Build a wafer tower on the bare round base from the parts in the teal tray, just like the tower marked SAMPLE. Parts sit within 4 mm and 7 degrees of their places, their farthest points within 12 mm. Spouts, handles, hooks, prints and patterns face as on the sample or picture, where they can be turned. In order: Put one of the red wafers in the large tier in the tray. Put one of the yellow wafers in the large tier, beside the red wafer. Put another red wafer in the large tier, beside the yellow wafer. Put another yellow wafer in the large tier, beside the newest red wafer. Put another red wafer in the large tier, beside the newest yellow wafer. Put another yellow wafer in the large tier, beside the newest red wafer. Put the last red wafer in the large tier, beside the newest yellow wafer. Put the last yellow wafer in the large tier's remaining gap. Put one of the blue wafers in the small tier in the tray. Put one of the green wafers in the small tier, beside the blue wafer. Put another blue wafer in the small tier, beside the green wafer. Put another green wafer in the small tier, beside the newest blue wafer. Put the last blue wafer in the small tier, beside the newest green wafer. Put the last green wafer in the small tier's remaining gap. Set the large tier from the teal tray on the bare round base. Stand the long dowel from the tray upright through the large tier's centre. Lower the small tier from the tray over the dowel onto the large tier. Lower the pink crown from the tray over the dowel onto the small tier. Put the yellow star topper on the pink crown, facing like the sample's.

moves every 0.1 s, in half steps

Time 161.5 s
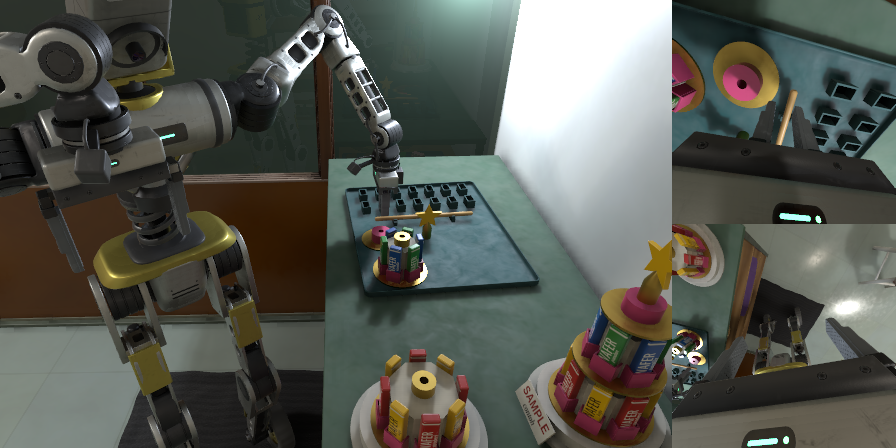C533 R439579361500600500418500442110e369536349 L527663515500600500491500600024e489553542

hold
hold
hold
L499498506
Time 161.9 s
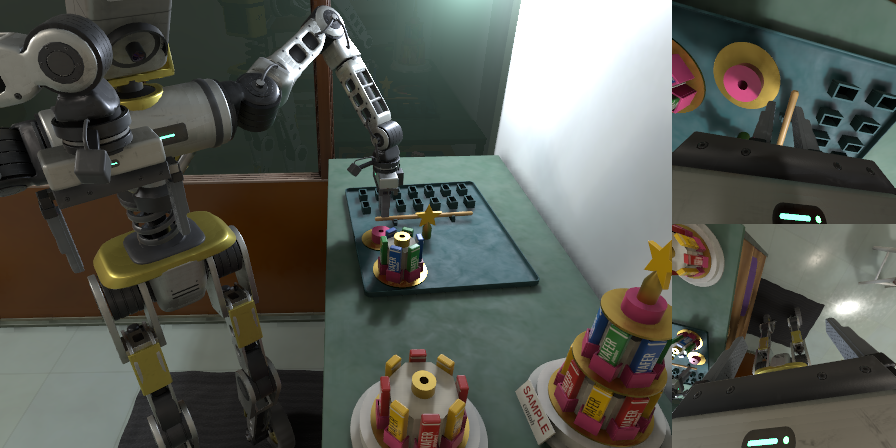C533 R439579361500600500418500442110e369536349 L527664514500600500491500600024e489553541

L499498510
L498498511
L498498511
L498500508
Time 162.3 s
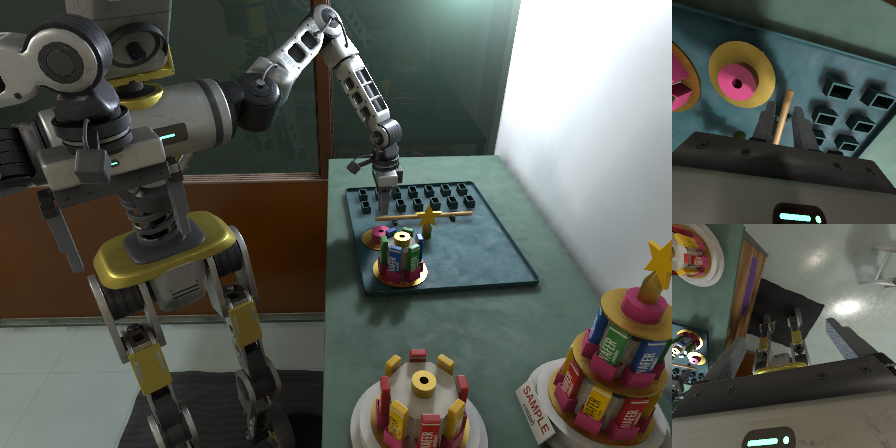C533 R439579361500600500418500442110e369536349 L526663516500600500491500600024e488553542

L499504506
hold
hold
hold
